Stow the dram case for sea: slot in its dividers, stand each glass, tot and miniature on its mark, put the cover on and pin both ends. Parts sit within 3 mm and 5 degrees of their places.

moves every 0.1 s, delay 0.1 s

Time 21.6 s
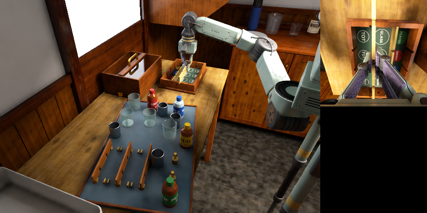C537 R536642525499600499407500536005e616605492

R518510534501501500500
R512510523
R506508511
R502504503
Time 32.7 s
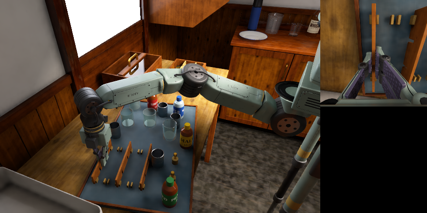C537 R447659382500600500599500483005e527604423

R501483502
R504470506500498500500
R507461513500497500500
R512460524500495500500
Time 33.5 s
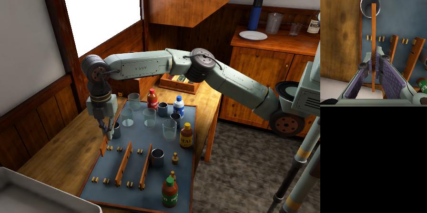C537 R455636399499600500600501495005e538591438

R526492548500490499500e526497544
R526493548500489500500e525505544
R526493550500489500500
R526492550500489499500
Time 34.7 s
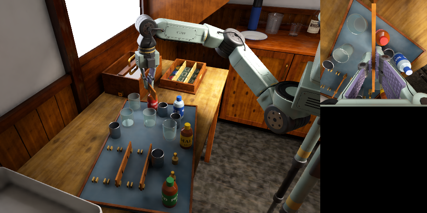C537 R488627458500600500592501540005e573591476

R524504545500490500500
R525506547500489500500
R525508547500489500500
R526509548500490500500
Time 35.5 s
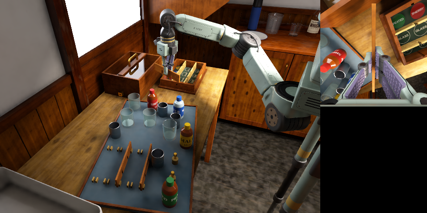C537 R509632498500600500574500567005e595598488

R526509547500489500500
R525509547501489500500
R526509548501489500500
R526509549500489500500
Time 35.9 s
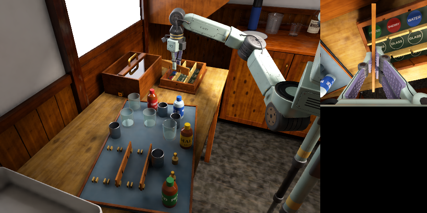C537 R521636519499600500563501578005e602602490

R525509548500490500500
R526509549501489499500
R525509547501489500500
R522510543501490500500
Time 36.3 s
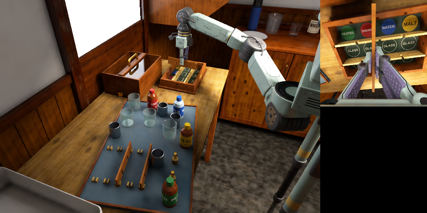C537 R532640540500600499549501587005e603605491

R519511537501492500500
R512510524501495500500
R506509513501497500500
R501505504
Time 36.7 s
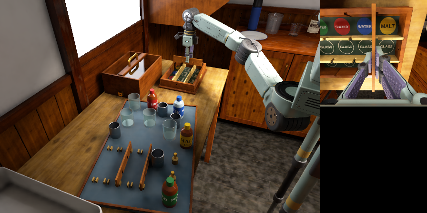C537 R541645556500600499539501592005e599607492

hold
hold
R500500500
hold
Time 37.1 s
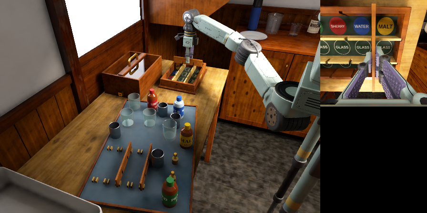C537 R541646557500600500538500593005e600608492

R500501499500500498500
R501501499499500497500
R501502499499500497500
R500504500
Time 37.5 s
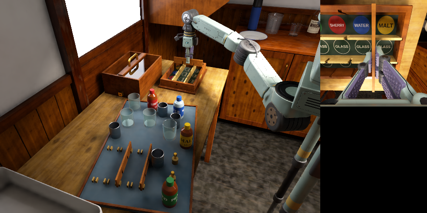C537 R542646556503600499538500592005e598608491

R499504500
R498504500
R499503500501500501500
R500504500501500502500
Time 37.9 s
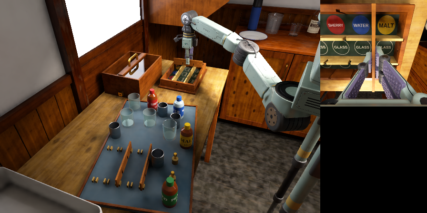C537 R541648556503600499538500592005e597609491

R501505500
R501506500500500502500
R500505500501500502500
R501505500
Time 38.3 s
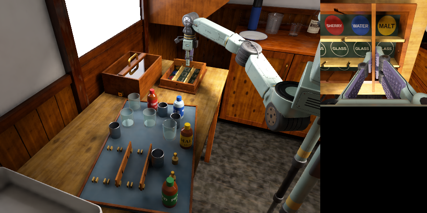C537 R541650556501600500538500593005e601610492

R501505500500500501500
R500506500
R500506500
R500506500
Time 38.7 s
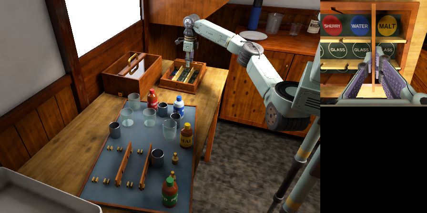C537 R542653556499600500538500593005e603611493

R500506500
R500506500
R500505500
R500505500
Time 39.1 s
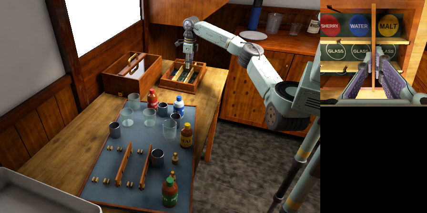C537 R542655556500600500538500593005e604613493

R500506500
R500506500
R500506500
R500504500
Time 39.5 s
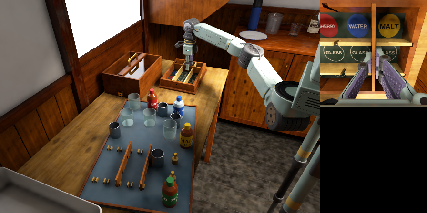C537 R542658556499600500538500593005e605614494

hold
hold
R500500500500500500512
hold
hold
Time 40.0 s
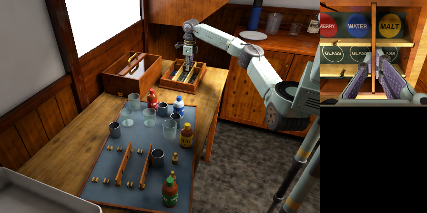C537 R542658556499600500538500593006e605614494

hold
hold
hold
R500498500
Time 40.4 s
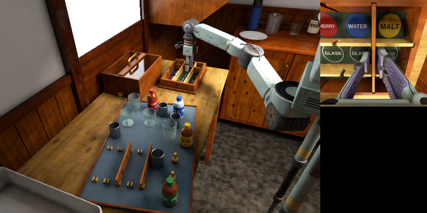C537 R542658556500600500538500593018e605614494

R500488500
R500476499
R498466495500501500500
R495462489500503500506
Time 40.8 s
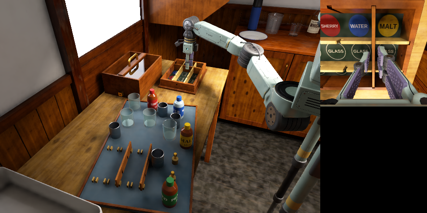C537 R542652556499600500538500592018e603610493

R489468476500505500500
R485479464500508499500
R482487455500510500500
R480491450500511500500
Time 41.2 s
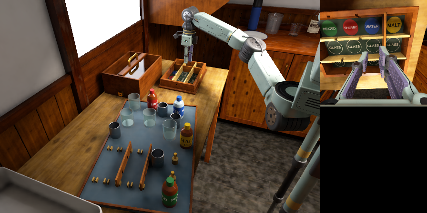C537 R537640547500600501545499589024e604605491

R479494449499511500500
R478495448499511500500
R479495449499511500500
R479495449499511500500
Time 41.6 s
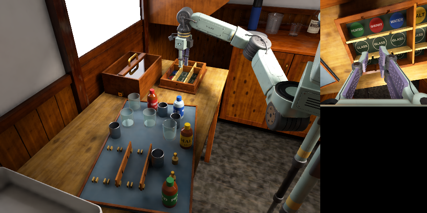C537 R529637525500600501558499581024e608602491

R478495448499512500500
R478496449499512500500
R478496449499511500500
R479495449499511500500
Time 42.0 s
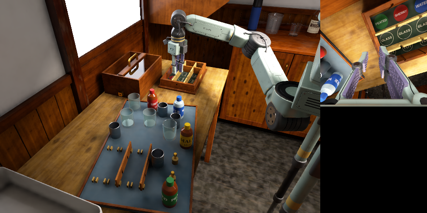C537 R519635504500600501572499570024e605598489

R479495449499511500500
R479495450499511501500e479493494
R478495449499511501500
R478496450500511500500
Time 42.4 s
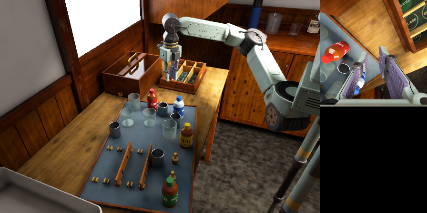C537 R510633482500600501582500557024e598594487

R479498449500511500500
R480501451499511500500
R480504451499511500500e472497489
R479507452500511500500e467508492
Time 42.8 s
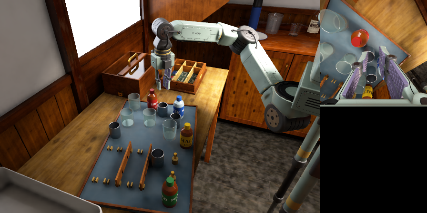C537 R501632460500600501590500543024e587590482

R478509449500511500500e465509489
R479511449499511500500
R479510449499511501500
R479509450500511501500e465506481
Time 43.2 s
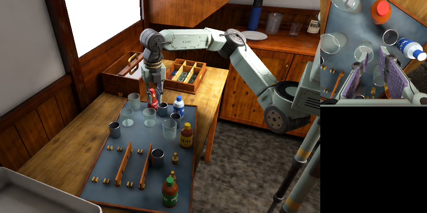C537 R492636439501600500596499528024e572592476

R479510450500511500500e462512480
R479511450499511500500e464508476
R479510450500511501500e468502472
R479510450500511501500
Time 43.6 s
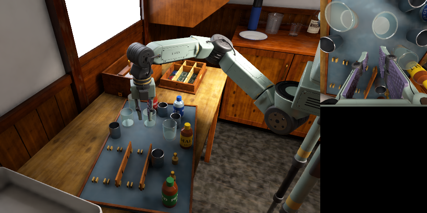C537 R482641414501600500600499509024e553594463

R479510451500511500500
R479510451500511500500
R480510450499511501500
R481510454499510501500
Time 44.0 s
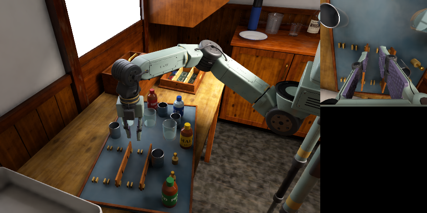C537 R474644396501600501600499495024e543595452

R485508466500508501500
R490505478500505501500
R496503489
hold
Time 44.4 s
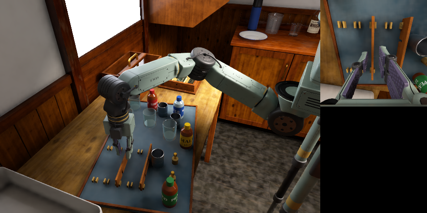C537 R467648380500600500599500483024e535596439

hold
R499499501
hold
hold
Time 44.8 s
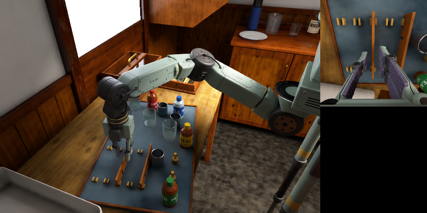C537 R467648379500600500599500483024e535596438

R500503500
R500507500
R499513499
R499517499
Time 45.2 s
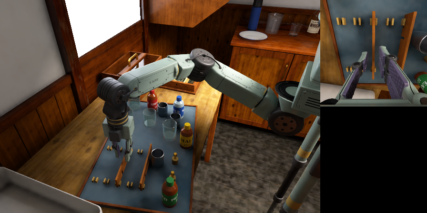C537 R467649379500600500599500483024e535597438

R500519499
R500517500
R500513501
R500508500
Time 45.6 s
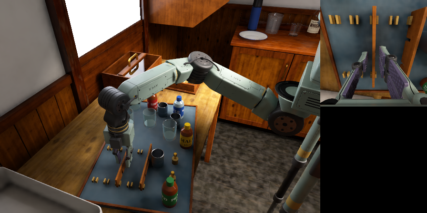C537 R467657379500600500599500483024e534600439

R500504500
hold
hold
R500500500500501500476
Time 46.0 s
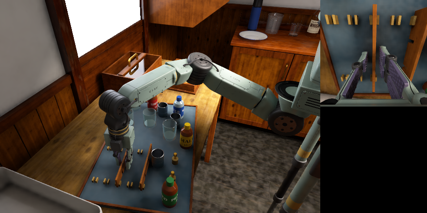C537 R466659379500600500599500483024e534601440

hold
R500500500500500500500
hold
hold
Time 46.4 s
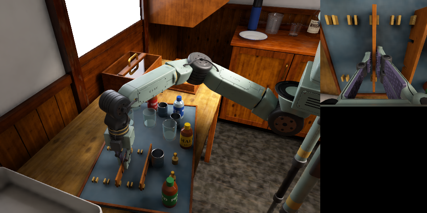C537 R466659379500600500598500482006e534601440

hold
hold
hold
hold
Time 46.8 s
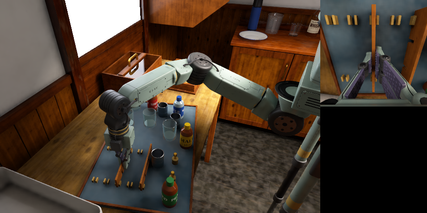C537 R466659379500600500598500482005e534601440

hold
R500492500
R500483501
R502472505500498500500
R506465513500497500500
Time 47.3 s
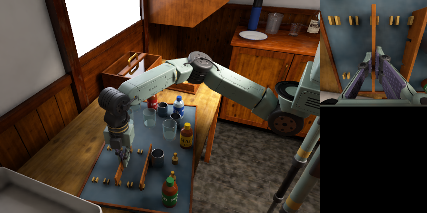C537 R466655379500600500598500482005e534599439

R511467526500494500500
R515473537500491500500e518491527
R518479544500489499500
R520481549500489499500
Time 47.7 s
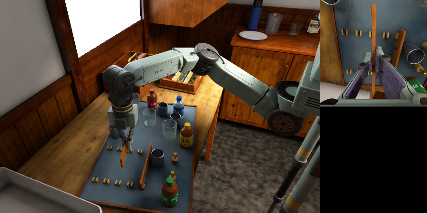C537 R472641392499600500600501493005e543593450

R521484550500488499500
R521486551500488499500
R521487550501488500500
R521487551501488500500
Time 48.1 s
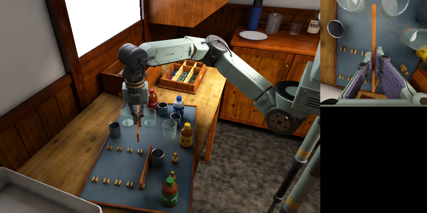C537 R480635410500600499600500508005e552592461

R521487551500488499500
R521488550500488499500
R521489550500488500500e529506523
R521490550500488500500
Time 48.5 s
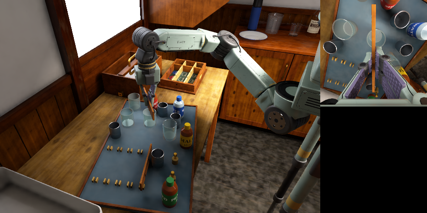C537 R490629435499600500596501528005e570592475

R520495550501488499500
R520498549501488499500
R521500549500488500500
R521501550500488500500
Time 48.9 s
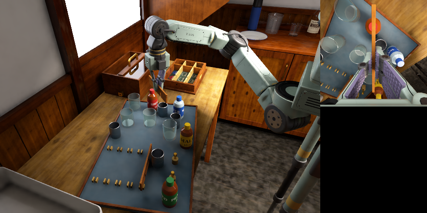C537 R499627456500600500589500545005e582596483

R520503549501488500500
R521506551501488499500e529501509
R521509551500488500500e529501508
R521510550500488500500
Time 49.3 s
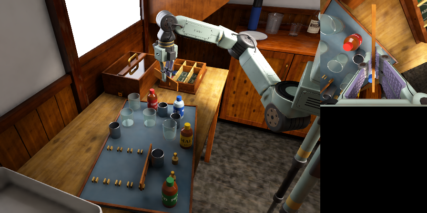C537 R507628475500600500581500559005e591598487

R521512550500488500500
R521512550501488500500e524500503
R521512550501488500500e521499502
R522510551501487500500e516505503
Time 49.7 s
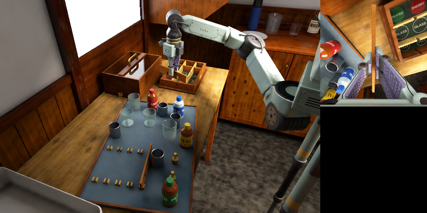C537 R516633496500600499569501572005e602600490

R521511551500487500500e512510504
R521512550500488500500
R521512551501488500500
R521512550501488500500
